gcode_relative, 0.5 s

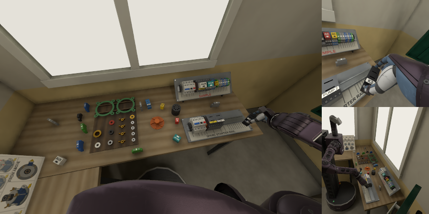R 422 -409 181, 24 25 -94, 71 -70 0, 37, tips 13 7 105, 13 75 106, 5 38 53, -8 36 47, -18 35 43. Base. Camera 121 2 665, 56 5 -83, 8 -100 0

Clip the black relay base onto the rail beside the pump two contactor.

G91 G1 X15.2 Y15.8 Z-28.2 A0.2 B0.0 C13.1 S21.6
M100 (base) 0.0 0.1 0.0
